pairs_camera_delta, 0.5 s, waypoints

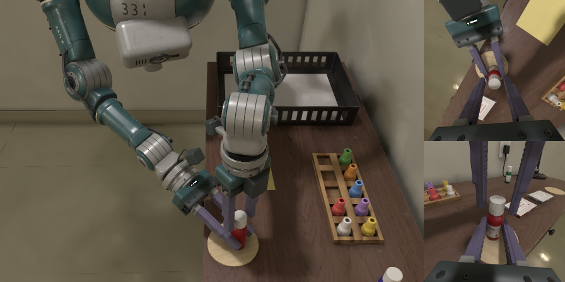R 53 174 730, 72 66 -21, -65 52 -56, 29. L 48 133 696, 1 73 68, 79 -42 45, 38. Camera 658, 0 -73 -68

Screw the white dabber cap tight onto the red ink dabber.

R: position x=+0 y=+0 z=+0 grip=-29 | L: position x=+1 y=+0 z=+1 rotation rx=-0.3 ry=-43.8 rz=-40.5
